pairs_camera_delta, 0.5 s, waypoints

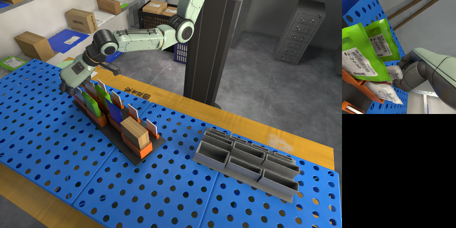R -404 -113 837, -45 25 86, -65 57 -50, 24, tips 19 35 148, 31 78 150, 8 78 150, -13 50 76. Camera 774, 1 -65 -76

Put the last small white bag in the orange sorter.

position x=+0 y=-7 z=-9 grip=-1 thumb thumb_x=+0 thumb_y=+0 thumb_z=+0 index index_x=+0 index_y=+0 index_z=+0 middle middle_x=+0 middle_y=+0 middle_z=+0 ring ring_x=+0 ring_y=-1 ring_z=+3
